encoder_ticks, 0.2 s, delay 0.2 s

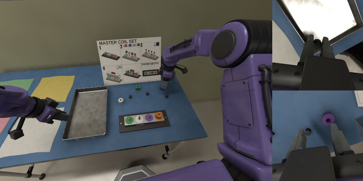R joints 134 7 -1 83 12 -59 -54, 571 -295 83, -1 1 -100, 92 -40 -1, 54. L joints 170 -15 -14 133 66 -49 -83, 415 246 154, 22 -22 -95, -71 -71 0, 18. Torso joints 741. Base. Head -12 50. Camera 126 -16 603, 63 -13 -77, -21 -98 0
3569,2124,2032,2998,2181,1374,1439,54,3978,1874,1890,3562,2794,1494,1103,18,741,0,0,2048,1910,2617

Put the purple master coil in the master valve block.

3450,2147,2048,2891,2152,1397,1374,51,3977,1874,1889,3561,2793,1493,1103,0,741,0,0,2048,1911,2617
